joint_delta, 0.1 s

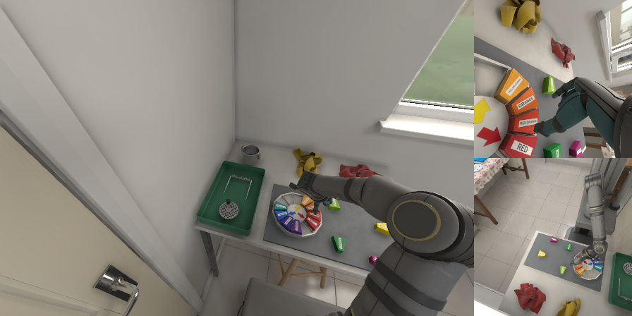R joints 28 34 44 113 100 -60 -79, 484 -28 72, -16 -19 -97, 75 -66 1, 39, tips 13 4 105, 12 75 106, 5 37 62. Torso joints 507. Base. Camera 19 183 704, 70 21 -69, 29 -96 0

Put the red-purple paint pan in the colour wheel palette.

R651392533633404735450501t500500500i500500500m500500499 B500500500
